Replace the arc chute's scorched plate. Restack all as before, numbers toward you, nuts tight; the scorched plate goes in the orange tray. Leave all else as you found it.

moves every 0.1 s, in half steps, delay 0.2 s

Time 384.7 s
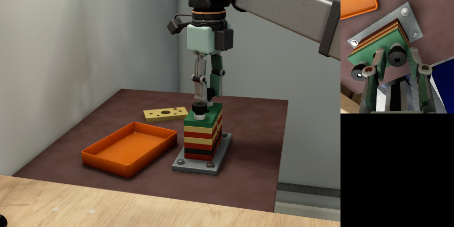C521 R516569455500600500570500571034e531517435

hold
hold
hold
R500500500500470500500
R500500500500436500500
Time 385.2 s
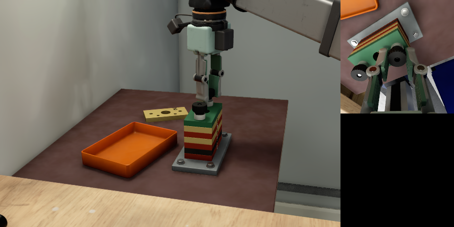C521 R516569455500600500570500571025e531517435

R500500500500398500500
R500498500500374500500
R500498500500360500500
R498498499500354500500
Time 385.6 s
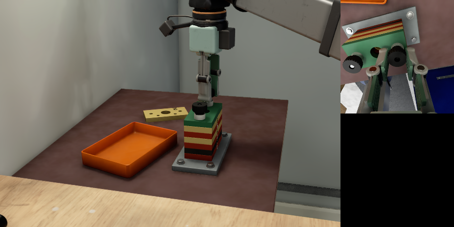C521 R516569455500600500540500592025e531517435

R498500499500352500500
R500500497500350500500
R500498497498350499500
R498498496498350499500
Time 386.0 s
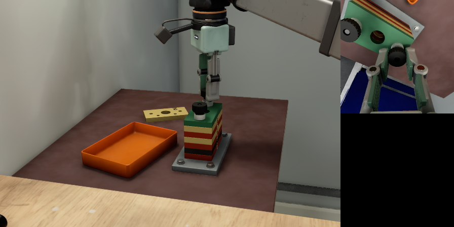C521 R516569456500600501461499592025e531517436

R500498494498350499500
R500498494500350500500
R501498493500350500500
R502498494498352499500
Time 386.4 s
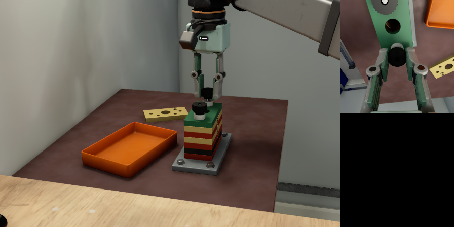C521 R516569456500600501405500532025e531517436

R502498494498352499500
R504498493498350499500
R504498493498350499500
R505498494498350499500
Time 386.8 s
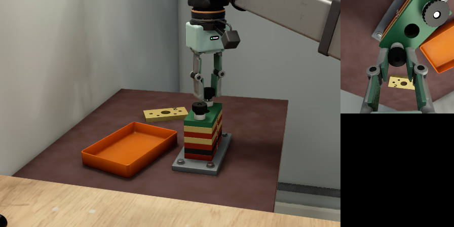C521 R515569456499600501412500452025e531517436

R505498494500350497500
R505498494500350497500
R507498495500352497500
R505498497498352499500
